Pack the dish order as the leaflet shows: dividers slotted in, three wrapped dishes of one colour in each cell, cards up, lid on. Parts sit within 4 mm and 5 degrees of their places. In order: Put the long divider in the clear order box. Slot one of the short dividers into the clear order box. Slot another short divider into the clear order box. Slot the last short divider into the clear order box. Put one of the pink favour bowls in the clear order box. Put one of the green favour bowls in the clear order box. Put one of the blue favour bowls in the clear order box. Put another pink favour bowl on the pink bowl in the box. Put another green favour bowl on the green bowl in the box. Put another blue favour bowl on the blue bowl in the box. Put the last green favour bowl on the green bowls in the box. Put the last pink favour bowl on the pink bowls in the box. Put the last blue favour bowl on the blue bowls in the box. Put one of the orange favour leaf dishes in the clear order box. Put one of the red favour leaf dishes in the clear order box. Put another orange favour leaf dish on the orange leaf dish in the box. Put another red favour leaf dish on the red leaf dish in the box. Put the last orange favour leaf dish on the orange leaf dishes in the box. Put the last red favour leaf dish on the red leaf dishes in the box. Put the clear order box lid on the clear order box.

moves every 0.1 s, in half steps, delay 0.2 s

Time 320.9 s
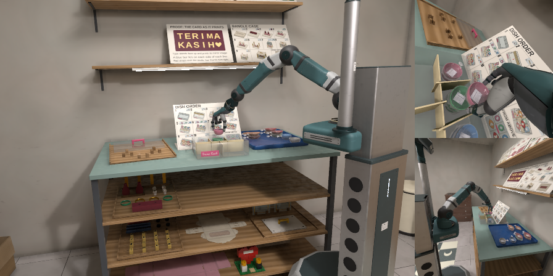C512 R517583686496600501420496560040t515509625i515584626m507544565e606483624

R421500463501492502500
R443500468501494502500
R465500477501496502500
R483500485
R494500489
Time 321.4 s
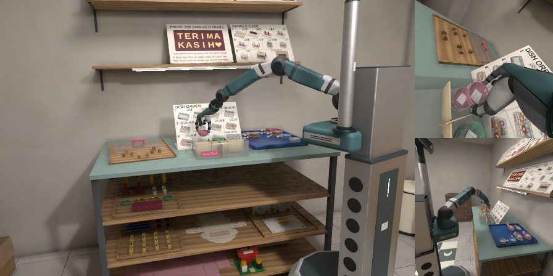C512 R496582678495600501415496552040t515509625i515584626m507544565e596495622

hold
hold
R500506490
R500520490502500499500
R499536488503498500500
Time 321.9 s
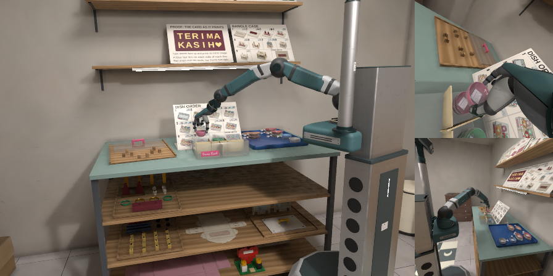C512 R493582677495600501414495551040t515509625i515584626m507544565e595496622

R498544491
R500544490
R501532492
R500524490
R500516493
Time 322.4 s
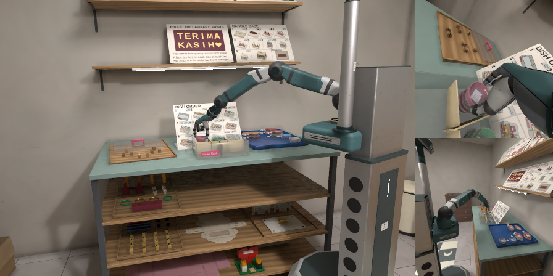C512 R493592676495600502414495550040t515509625i515584626m507544565e593500623

R498512491
hold
hold
hold
Rt500504500i500496500
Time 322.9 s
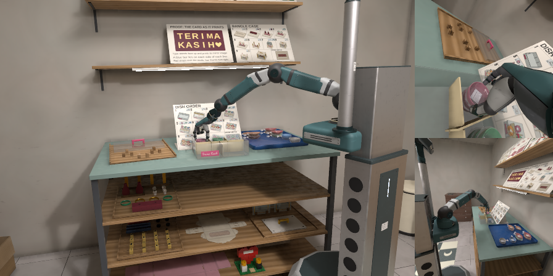C512 R493595676494600502414494550040t515509625i515584626m507544565e592503623

Rt500501500i500499500
Rt500498500i500502500
Rt500496500i500503500
Rt500497500
Ri500502500m500500502
